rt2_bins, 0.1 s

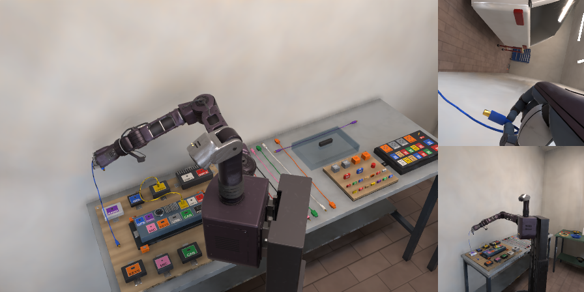R 631 -245 295, 77 -26 -58, 36 93 7, 0, tips 14 30 91, 16 43 92, 6 38 53, -8 36 47, -18 36 43. Base. Camera -143 692 1311, 23 -72 -65, -97 -25 -6

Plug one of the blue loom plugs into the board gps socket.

0 123 120 113 125 123 128 255 128 128 128 128 128 128 128 128 128 128 128 128 128 128 128 128 128 128
